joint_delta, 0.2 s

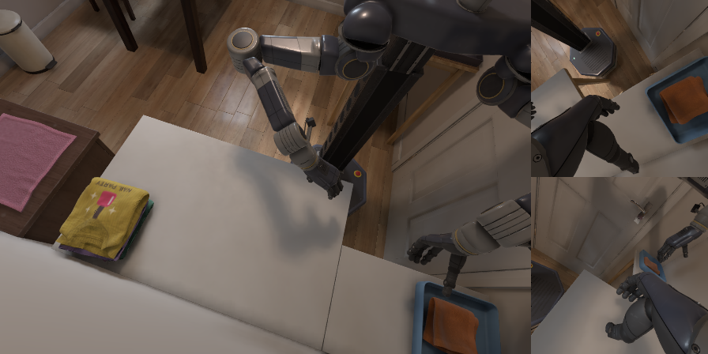R joints 84 81 -101 114 114 -58 -60, 352 -201 902, 2 11 -99, 20 97 11, 56, tips 15 12 124, 21 82 125, 4 82 125, -13 83 122, -28 85 109. L joints 20 103 -98 76 96 -80 -126, 580 82 984, 73 -2 -68, 68 -2 73, 96, tips 15 10 124, 22 -103 125, 4 -104 126, -12 -105 122, -27 -100 104. Torso joints 547. Base. Camera 694 -375 1615, -42 -1 -91, -18 98 7

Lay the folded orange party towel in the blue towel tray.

R500499499500499501499500t500501500i500500500m500500500r500500500 L465516496529502499563500t500502499i500498500m500498500r500499500l499496498 B500500500
